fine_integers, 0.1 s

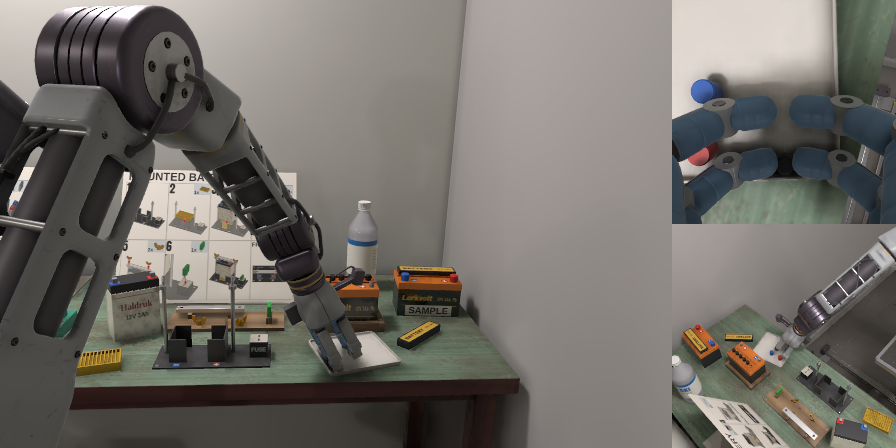R 675 497 12, 41 10 -91, 25 -97 0, 6, tips 18 -11 131, 18 11 131, -18 13 131, -18 -12 131. Camera 565 -303 454, 11 96 -25, 99 -10 4
67467,49671,1229,-29949,-3886,-6575,616,1842,-1115,13071,1842,1101,13051,-1842,1253,13114,-1842,-1220,13120

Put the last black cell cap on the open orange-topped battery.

67382,50942,3529,-29880,-4142,-6561,0,1842,-815,13071,1842,601,13051,-1842,1388,13077,-1842,-1255,12982
